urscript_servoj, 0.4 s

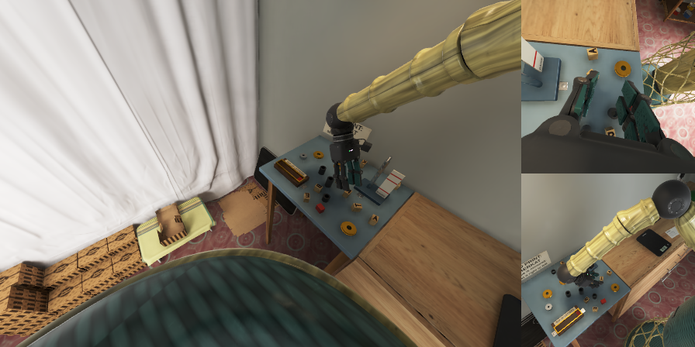R joints 134 -13 38 94 -32 -81 -6, 611 79 122, -26 -54 -80, -90 44 0, 42. Torso joints 550. Camera 110 52 598, 51 45 -74, 66 -75 0
servoj([2.3359, -0.2217, 0.6602, 1.6420, -0.5652, -1.4179, -0.1052])
rq_move(159)
set_torso([0.550])

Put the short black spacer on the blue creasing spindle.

servoj([2.2118, -0.2484, 0.8001, 1.6246, -0.7822, -1.5726, -0.0747])
